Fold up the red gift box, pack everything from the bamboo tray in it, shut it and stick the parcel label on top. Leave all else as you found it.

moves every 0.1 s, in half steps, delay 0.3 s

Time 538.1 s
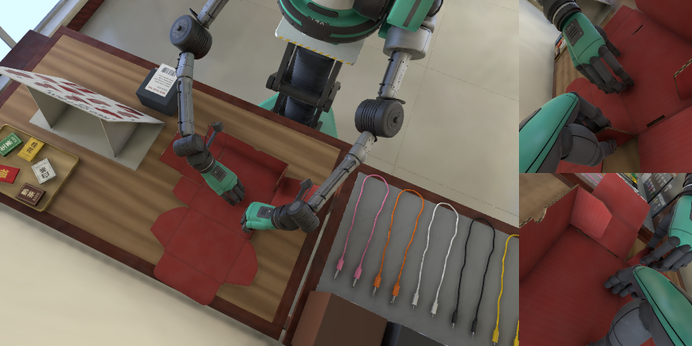C570 R483737325501600498582498442087t516494624i520597626m503595624r488597622l472596606e457682420 L508730295493599484592500460002t515462625i521446626m504444626r488443622l472441609e584677352

Lt503475489i499511495m500504497r500503499
Lt503471487i499511495m501505497r501504498
hold
Lr501504498l502503499
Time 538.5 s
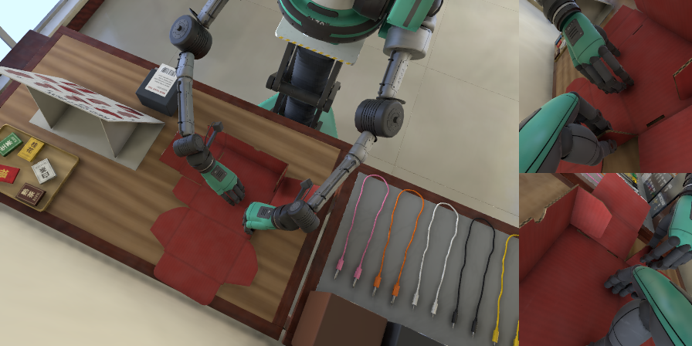C570 R483737325501600498582498442087t516494624i520597626m503595624r488597622l472596606e457682420 L508730295494599484592500460000t515463625i521449625m504447625r487447622l471448610e584677352

Lt503473488m500504498
hold
Lr500503499
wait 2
R498494500504500500500 L502502496
R496458494502504500500 L506502496
R491434476498514496500 L518502496
R485428464496522494500t500499500i500501500 L530500495500498500500
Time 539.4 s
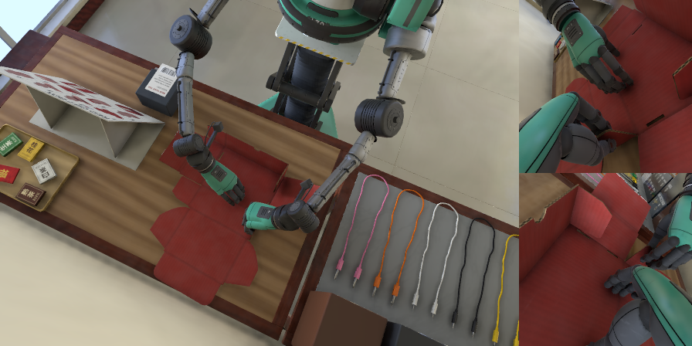C570 R483737325501600498582498442087t516494624i520597626m503595624r488597622l472596606e457682420 L508730295494599484591499460000t515462625i520450625m504448624r487447622l472448610e584676352

R481442458494526492500t500499500e496476490 L540500495
R479452459492528492500 L542500493500496500500r501503499l499500500
R475466465492524492500 L546502493
R475474477494520494500 L548502493i500513494l500501500
